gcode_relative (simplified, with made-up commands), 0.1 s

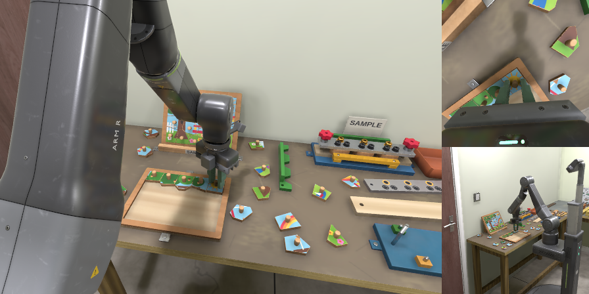R 522 -102 836, 0 0 -100, -51 -86 0, 23. Base. Camera 27 -186 1331, 79 12 -60, 16 -99 2

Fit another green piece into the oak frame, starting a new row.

G91 G1 X-0.6 Y3.6 Z6.0
